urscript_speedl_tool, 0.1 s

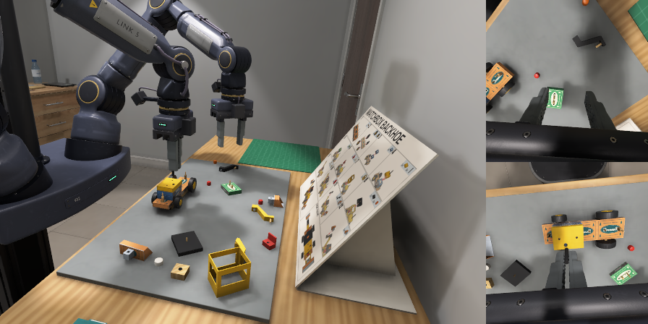R -142 250 631, 0 100 0, 20 0 98, 5. L -20 239 807, 0 100 0, 87 0 50, 51. Base. Camera 369, 2 35 94, 100 -7 0

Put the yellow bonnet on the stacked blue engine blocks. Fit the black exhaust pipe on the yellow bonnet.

speedl(in_tool([0.003, -0.014, 0.010, 0.00, 0.00, 0.00]), a=5) # right
rq_move(239) # right
speedl(in_tool([-0.009, -0.001, -0.003, 0.00, 0.00, 0.00]), a=5) # left
rq_move(137) # left
set_base([0.000, 0.000, 0.00])
